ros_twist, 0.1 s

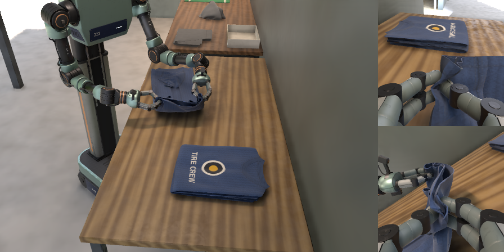R 526 -52 115, 71 69 -15, 54 -66 -52, 0, tips 0 -9 144, 12 6 144, -12 8 145. L 660 109 116, 63 -67 -39, -73 -68 0, 0, tips 0 6 143, 12 -7 145, -12 -6 145. Base. Camera 1532 -946 924, -55 60 -58, 74 67 0

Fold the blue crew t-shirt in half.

right_twist: {linear: {x: -0.018, y: 0.014, z: 0.017}, angular: {x: -0.25, y: -0.44, z: 0.07}}
right_gripper: {position: 0.000}
right_thumb: {thumb_x: 0.000, thumb_y: 0.000, thumb_z: 0.000}
right_index: {index_x: 0.000, index_y: 0.000, index_z: 0.000}
right_middle: {middle_x: 0.000, middle_y: 0.000, middle_z: 0.000}
left_twist: {linear: {x: -0.013, y: 0.009, z: 0.014}, angular: {x: -0.22, y: -0.19, z: -0.04}}
left_gripper: {position: 0.000}
left_thumb: {thumb_x: 0.000, thumb_y: 0.000, thumb_z: 0.000}
left_index: {index_x: 0.000, index_y: 0.000, index_z: 0.000}
left_middle: {middle_x: 0.000, middle_y: 0.000, middle_z: 0.000}
cmd_vel: {linear: {x: 0.000, y: 0.000}, angular: {z: 0.00}}
